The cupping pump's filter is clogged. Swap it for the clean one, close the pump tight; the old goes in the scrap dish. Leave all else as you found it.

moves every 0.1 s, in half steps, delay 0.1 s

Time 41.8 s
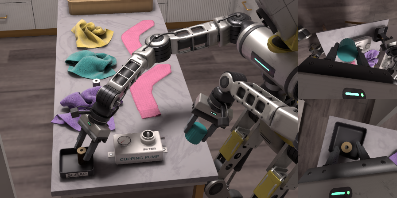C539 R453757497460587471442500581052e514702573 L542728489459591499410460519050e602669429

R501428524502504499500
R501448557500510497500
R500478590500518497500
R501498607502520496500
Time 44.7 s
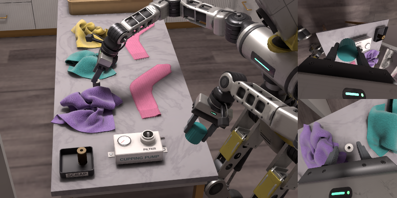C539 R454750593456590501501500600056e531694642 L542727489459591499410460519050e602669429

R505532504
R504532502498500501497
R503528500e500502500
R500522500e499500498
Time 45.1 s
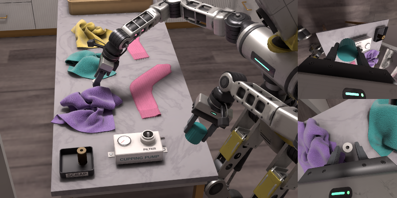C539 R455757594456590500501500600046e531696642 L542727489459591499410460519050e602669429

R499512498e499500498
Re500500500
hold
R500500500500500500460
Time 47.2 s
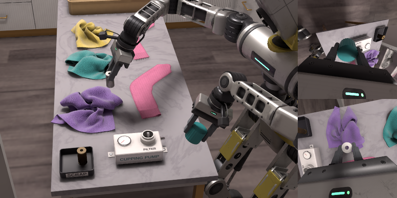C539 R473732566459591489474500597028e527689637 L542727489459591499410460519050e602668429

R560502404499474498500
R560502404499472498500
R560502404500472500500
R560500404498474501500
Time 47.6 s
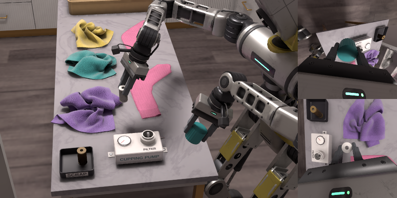C539 R486732546463591482455500589028e521689628 L542727490459591498410460519050e602669429

R559500405498474501500
R559502405498472501500e474496429
R557502409498474501500e478494431
R550502420498478501500e483496435
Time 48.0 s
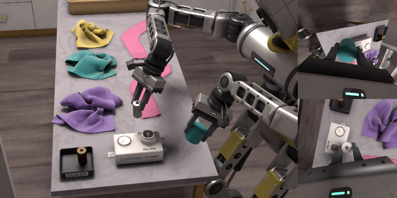C539 R499732525466591474438500579028e515689613 L542727489459591498410460519050e602668429

R541502434498482501500
R526510458498488501500
R513518480498494501500
R504514495
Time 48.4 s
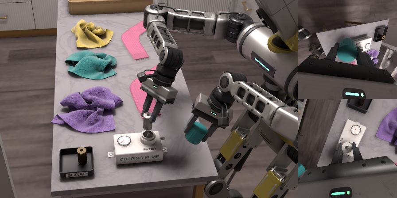C539 R507734513469590470430500571028e512689602 L542727489459591499410460519050e602668429

hold
R500500500
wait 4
R498500501
hold
hold
hold
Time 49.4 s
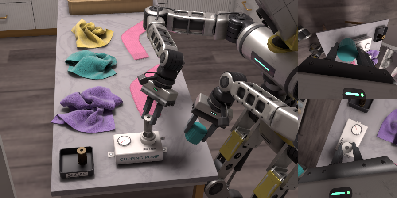C539 R507735513469590469430500571028e512690601 L542727489459591499410460519050e602668429

R500508500
R501516502
R501520502
R500518500
R500518500
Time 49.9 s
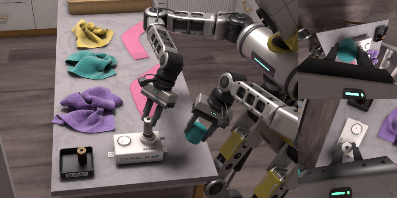C539 R507738513469590469430500571028e512691601 L542727489459591499410460519050e602668429

R500516500
R500512500
hold
hold
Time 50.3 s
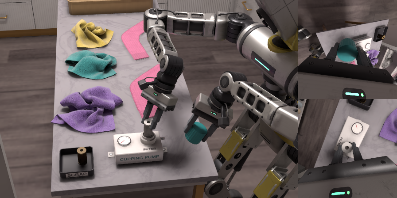C539 R507740513468590469430500571028e512692601 L542727490459591499410460519050e602668429

R498516501
R498526501
R498532501
R500532500
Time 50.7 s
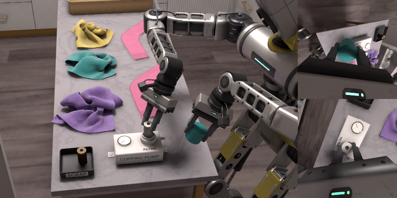C539 R507743513469590469430500571028e512693602 L542727490459591499410460519050e602668429

R500530500
R498526501
R498518501
hold
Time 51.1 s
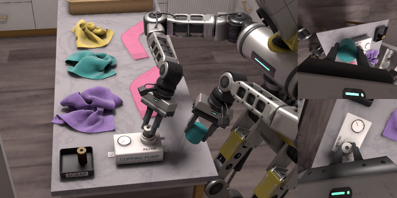C539 R507747513468589468430500571028e512696602 L542727490459591498410460519050e602668429

R500516500
hold
R500514500
R500508500
R500502500
R500498500
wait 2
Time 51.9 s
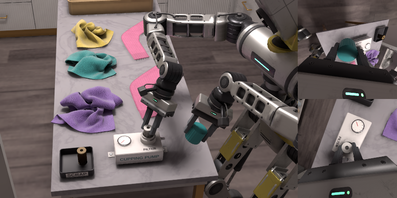C539 R507747513469590469430500571028e512696602 L542728489459591499410460519050e602669429

R500498500500500500526
R500496500
R500478500
R498456504
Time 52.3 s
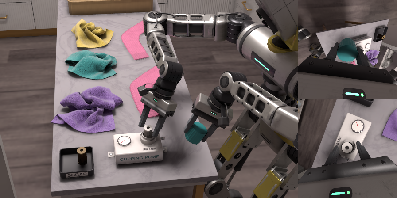C539 R507746513469590469430500571054e512696601 L542727489459591499410460519050e602668429

R489436518503500500500e502460516 Le498500501
R478430537504502502500 L497500502502500499500
R461446562507504502500 L482502513504494495500
R450470583510504503500 L465504527506488488500
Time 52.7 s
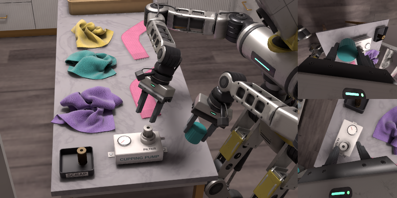C539 R503733519467590471430498572054e512689605 L542727490460592499410461518050e602668429

R443484593511504502500 L445508539506484481500
R444486595510504503500 L430508550506480475500
R444484595511506504500 L424510555508476474500
R443484593511506504500 L421508558506474475500
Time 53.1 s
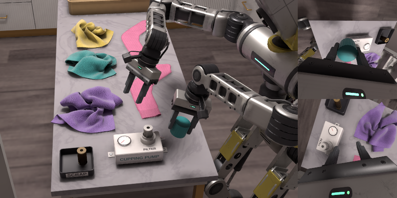C539 R491729538465591479433491574054e517687620 L529729499475597499403475504050e587669439

R443484593511504504500 L419508556503474475500
R443484593510504503500e530494550 L421510555503474475500
R445484589510506503500e526492538 L432522546503478478500
R450486580510506503500e523498533 L448534534501482484500
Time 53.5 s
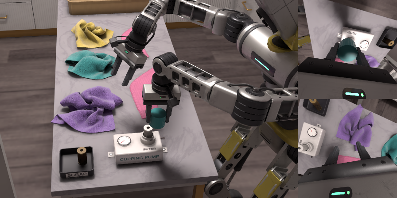C539 R479725558462591486436484575054e523686631 L512731511495600500401495485050e570672459

R464490562510504503500e516498521 L470548517500490493500
R474492542 L490554503
R487496520 L499552496
R496498505 L499538498
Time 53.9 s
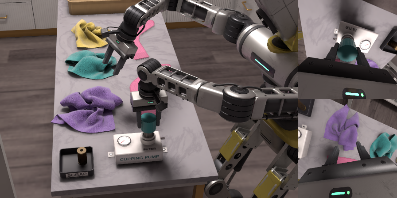C539 R472723570460591492438479576054e527686637 L507742514500600500402500479050e564680471

L500532500
L500524500500506500500
L499514498500544500500
R500500500 L499504498500586500500
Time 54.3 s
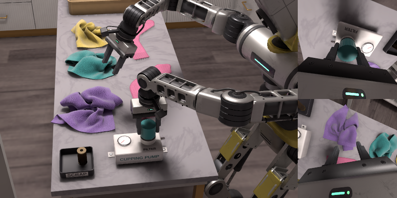C539 R472723570460591492438479576054e527686637 L507748514500600500401500484051e564684470

L499502498500608500500
L499502498500612500500
L497502500500612500500
L497502500500612500500
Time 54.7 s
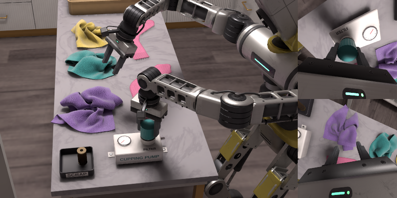C539 R472723570460591492438479575054e527686637 L507748514500600500418500557050e564685470

L497502500500612500500
L497502500500614500500
L497502500500614500500
L497502500500612500500
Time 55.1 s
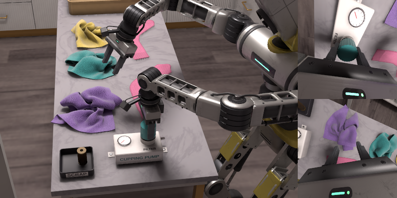C539 R472723570460591492438479576054e527686637 L508748514500600500486500599050e564686469

L497502500500612500500
L498502501500612500500
L498502501500612500500
L497502502500612500500
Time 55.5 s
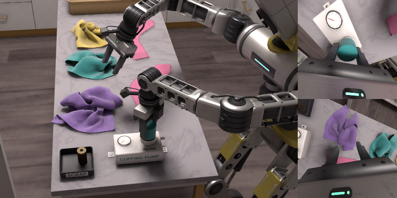C539 R472723570460591492438479576054e527686637 L507748514500600500562500578050e564687469

L497502502500614500500
L498502501500614500500
L498502501500612500500
L498502501500612500500
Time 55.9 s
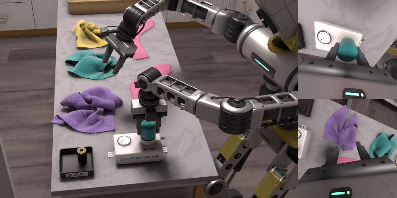C539 R472723570460591492438479576054e527686637 L507748514500600500600500508050e564688469

L498502501500612500500
L498502501500614500500
L500502503500614500500
L500502503500612500500
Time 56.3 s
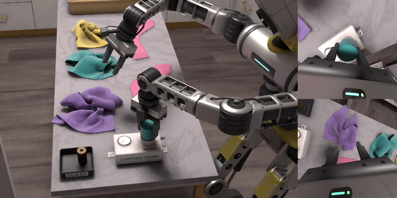C539 R472723570460591492438479576054e527686637 L507748514500600500574500433050e564689469

L500502503500612500500
L498502501500606500500
L500502500500568500500
hold
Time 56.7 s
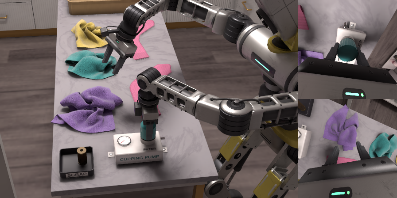C539 R472723570460591492438479576054e527686637 L507748514500600500507500400050e564690469

hold
L500502500500502500500
hold
hold
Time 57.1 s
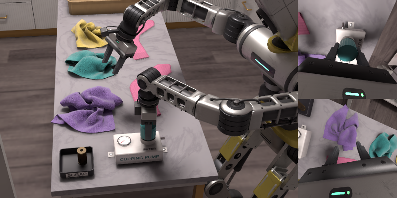C539 R472723570460591492438479576054e527686637 L507748514500600500502500400050e564690469

L500502500500500500514
L500500500500492500500
L500500500500454500500
L500498500500414500500
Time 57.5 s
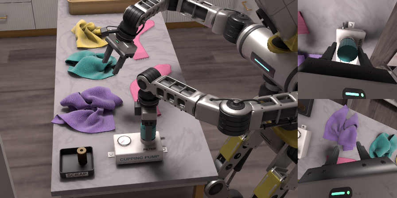C539 R471723570460591492438479576054e527686637 L507748514500600500508500400064e564690469

L500500500500394500500e502488499
L500500500500390500500
L500500500500388500500
L500500500500388500500
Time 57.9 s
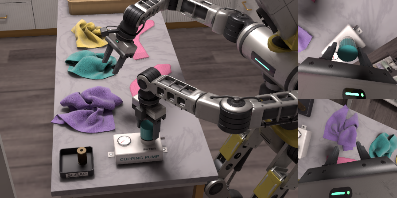C539 R472723570460591492438479576054e527685637 L507748514500600500575500434064e564688469

L500500500500390500500
L500500500500390500500
L500500500500388500500
L500498500500388500500
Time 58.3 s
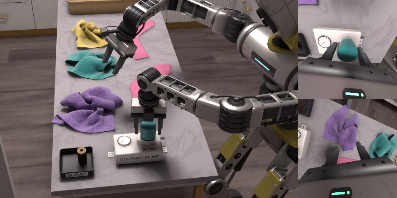C539 R472723570460591492438479576054e527685637 L507748514500600500600500510064e564688469

L500500500500388500500
L500500500500390500500
L500500500500390500500
L500500500500388500500
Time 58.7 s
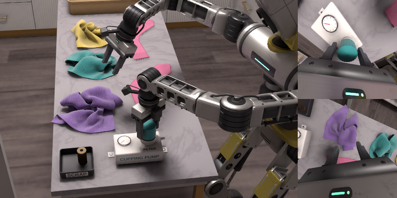C539 R472723570460591492438479576054e527685637 L507748514500600500561500579064e564687469

L500500500500388500500
L500500500500390500500
L500500500500390500500
L500500500500388500500
